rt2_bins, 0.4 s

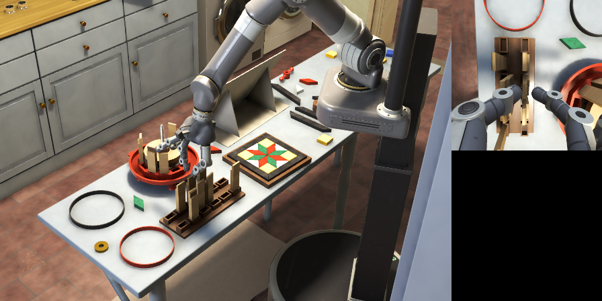R 517 329 949, 15 22 -97, 88 -48 2, 14, tips 0 -19 176, 30 125 157, 0 18 178, -30 122 159. Base. Camera -11 1821 2147, 22 -78 -58, -96 -27 1

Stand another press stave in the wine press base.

0 128 128 112 128 128 128 232 128 128 128 128 128 128 128 128 128 128 128 128 128 128 128
